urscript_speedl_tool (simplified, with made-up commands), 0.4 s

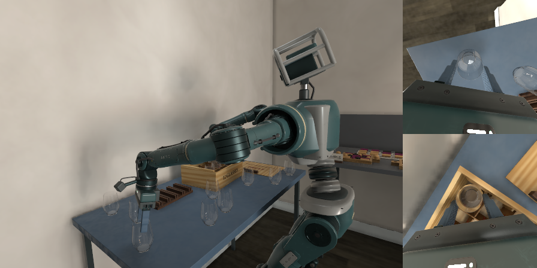R 62 382 1436, -6 94 34, 99 0 16, 58. L -210 391 680, -16 99 -7, -40 0 92, 57. Base. Camera 1281, -1 15 99, 100 4 0

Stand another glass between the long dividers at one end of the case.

right: speedl(in_tool([-0.006, -0.001, 0.011, 0.00, 0.00, 0.00]), a=5)
right: rq_move(136)
left: speedl(in_tool([0.000, 0.000, 0.000, 0.00, 0.00, 0.00]), a=5)
left: rq_move(136)
set_base([0.000, 0.000, 0.000])
